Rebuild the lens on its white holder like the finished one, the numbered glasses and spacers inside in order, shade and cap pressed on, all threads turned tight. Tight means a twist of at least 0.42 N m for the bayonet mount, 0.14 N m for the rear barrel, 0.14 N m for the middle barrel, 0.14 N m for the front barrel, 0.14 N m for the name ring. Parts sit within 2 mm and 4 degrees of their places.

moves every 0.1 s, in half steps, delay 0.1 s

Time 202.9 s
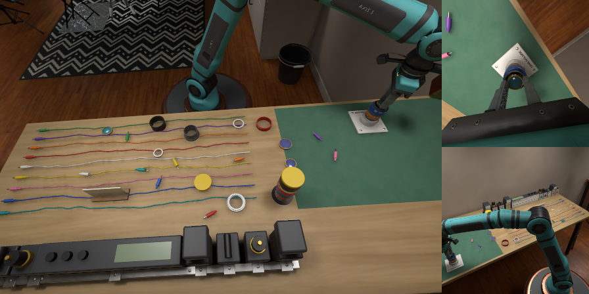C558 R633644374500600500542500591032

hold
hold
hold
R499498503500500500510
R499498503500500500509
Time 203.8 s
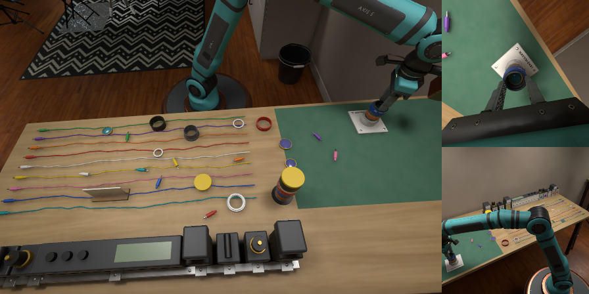C558 R633645374500600500542500591041

R494484501499500498509
R487472500
R464464497
R442466493
R407478487
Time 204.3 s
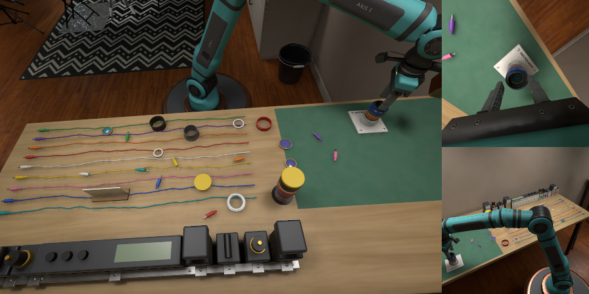C558 R630641374500600500542500591050

R380492483
R358502481500498500500
R348508480
R344510480
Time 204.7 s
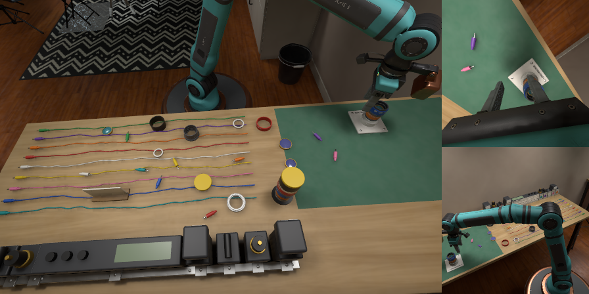C558 R613641371501600500542500591050

R343512478500498500500
R344512480
R344512480
R344512480499498503500
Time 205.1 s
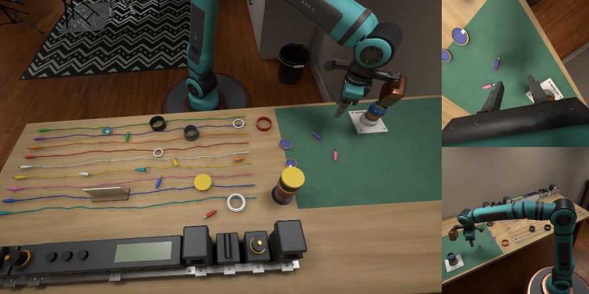C558 R590643368501600500541499591050

R343512478499498503500
R343514478
R343514478500498500500
R343512478500498500500
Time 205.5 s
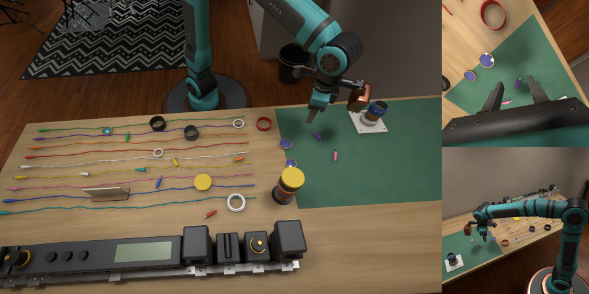C558 R566645365500600500540500592050

R341512479
R343512478498498501500
R344512480498498501500
R344512480
